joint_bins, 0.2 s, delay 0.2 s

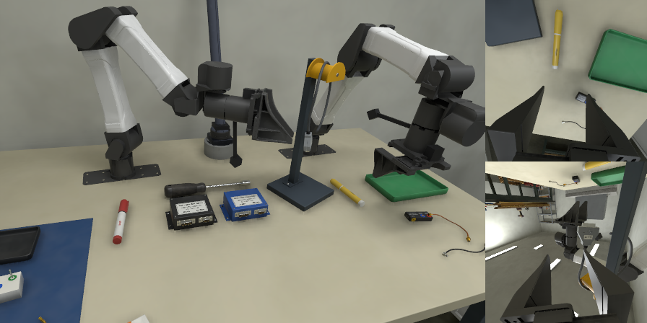R joints 55 -10 145 -43 89 -9, 313 51 187, 57 82 -2, -82 56 -16, 60. L joints 1 28 72 83 89 -1, 398 294 110, -6 -1 -100, 2 100 -1, 75. Camera 870 -305 464, -81 36 -47, 37 92 7

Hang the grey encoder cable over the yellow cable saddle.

126 127 126 144 123 128 204 128 128 128 128 128 128 255
